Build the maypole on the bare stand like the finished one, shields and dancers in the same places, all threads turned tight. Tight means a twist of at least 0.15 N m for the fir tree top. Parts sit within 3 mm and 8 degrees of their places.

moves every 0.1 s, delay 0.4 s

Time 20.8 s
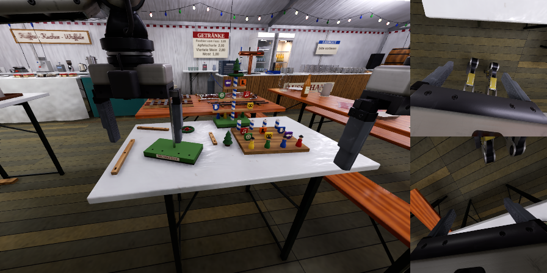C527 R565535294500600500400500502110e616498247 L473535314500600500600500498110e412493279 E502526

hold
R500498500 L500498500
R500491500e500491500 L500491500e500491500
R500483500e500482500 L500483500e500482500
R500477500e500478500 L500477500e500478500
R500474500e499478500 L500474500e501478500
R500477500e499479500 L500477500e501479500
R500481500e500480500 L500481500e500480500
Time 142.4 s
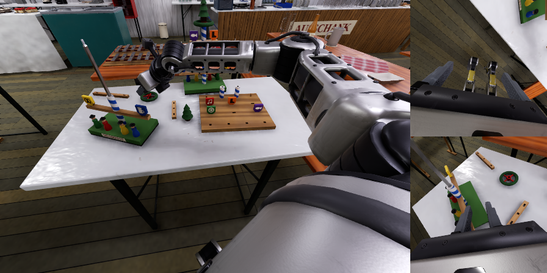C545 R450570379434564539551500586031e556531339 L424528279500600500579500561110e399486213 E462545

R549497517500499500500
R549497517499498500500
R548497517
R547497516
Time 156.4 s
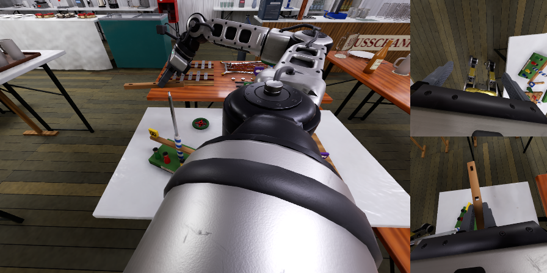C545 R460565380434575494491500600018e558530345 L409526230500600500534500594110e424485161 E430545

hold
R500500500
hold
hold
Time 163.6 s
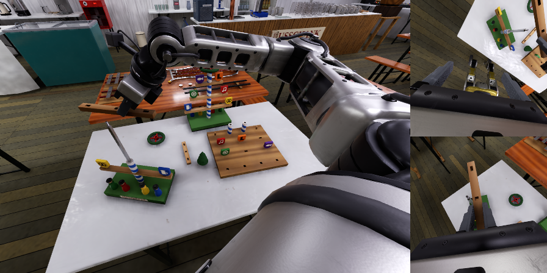C545 R445560332434574510515500599018e552532339 L424528279500600500579500561110e399486213 E462545

hold
hold
hold
R496501494500499499500
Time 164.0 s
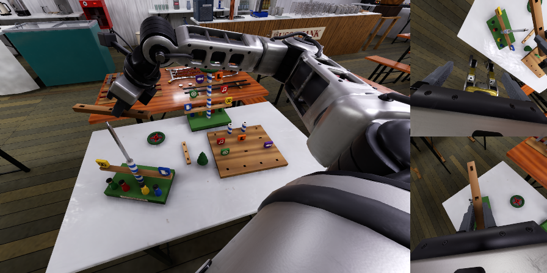C545 R444560332434574510515500599018e550532339 L424528279500600500579500561110e399486213 E462545

R492502489
R491503488500499499500
R493505490
R496509495
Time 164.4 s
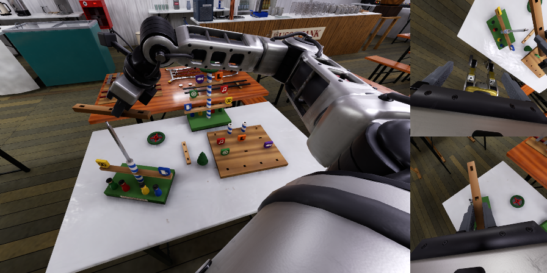C545 R443560331434574509514500599018e549532340 L424528279500600500579500562110e399486213 E462545

R499512498500499500500
R500513499
R500514500
R500521500e503505500
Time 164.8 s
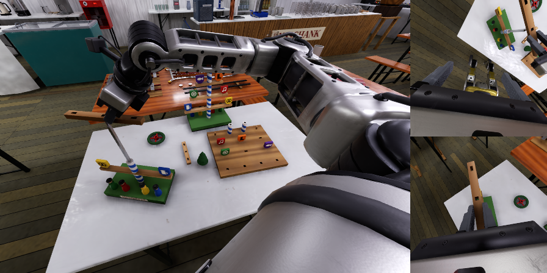C545 R440563327435575509513500599018e545533340 L424528279500600500579500562110e399486213 E462545

R500529500e501510499
R499538500e500519498
R500544500e500521497
R500547500e500520497
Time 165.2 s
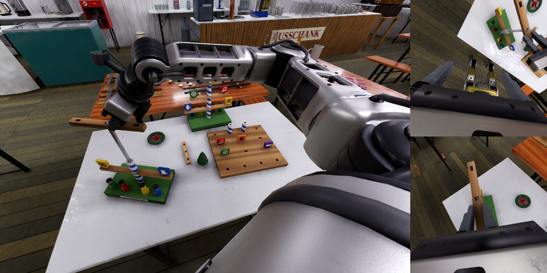C545 R440570327434575509513500599018e546535340 L424528279500600500579500562110e399486213 E462545

R500546499
R500542499
R500535499
R500526499
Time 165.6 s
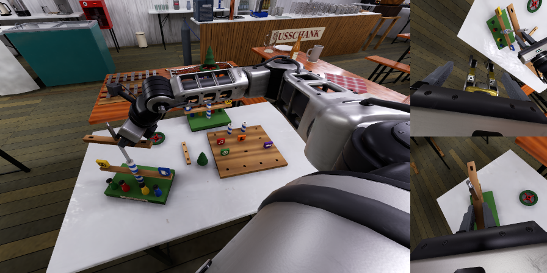C545 R440589327435575508512500599018e546544339 L424528279500600500579500562110e399486213 E462545

R500516499
R500509499
R499505499
hold
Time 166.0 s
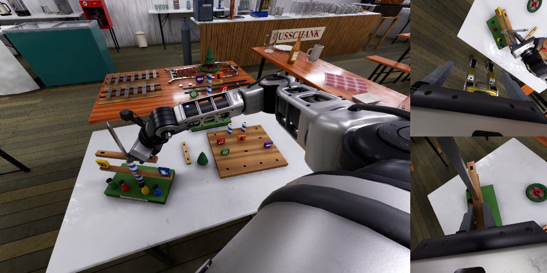C545 R440605327435575509513500599018e546552337 L424528279500600500579500562110e399486213 E462545

hold
hold
R500500500500500500500
hold
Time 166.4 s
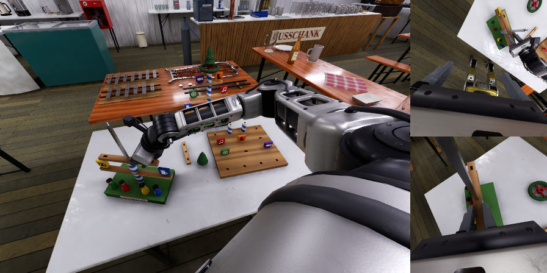C545 R440607327434575509513500599018e546554336 L424528279500600500579500561110e399486213 E462545

hold
hold
hold
hold
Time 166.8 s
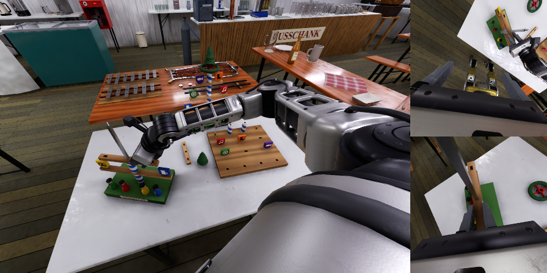C545 R440607327434575509513500599018e546554336 L424528279500600500579500561110e399486213 E462545

hold
hold
R500500500500500500510
hold
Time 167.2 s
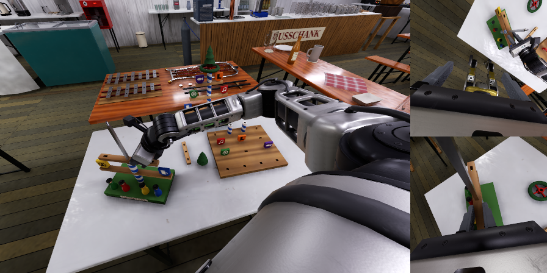C545 R440607327434575509513500599018e546554336 L424528279500600500579500561110e399486213 E462545

hold
hold
hold
hold
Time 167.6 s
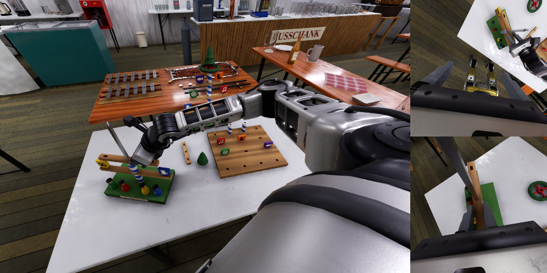C545 R440607327434575509513500599028e546554336 L424528279500600500579500561110e399486213 E462545

R504495499
R510489499499500499500
R518483501499499498500
R524480504500499498503
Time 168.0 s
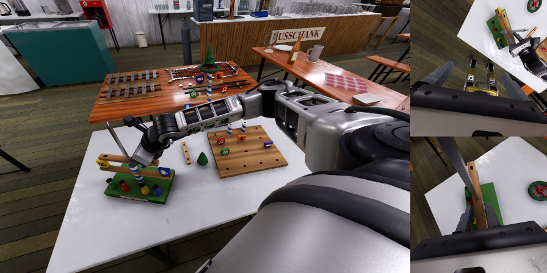C545 R440607327434575509513500599028e546554336 L424528279500600500579500562110e399486213 E462545

R531484513500498495500
R536490522499496492500
R539496529499495490500
R542501533499494489500
